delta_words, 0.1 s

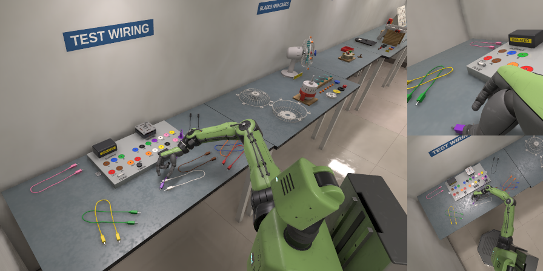R -104 906 878, -13 68 -72, -99 -1 17, 14, tips 15 27 124, 15 68 125, 6 43 74, -10 40 66. Base. Camera 957, 5 61 79, 100 -9 0

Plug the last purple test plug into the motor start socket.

R left 4 down 18 near 21 tipaway 1 cw 1 tipright 1 open 1t500500500i500500500m500500500r500500500 B500500500
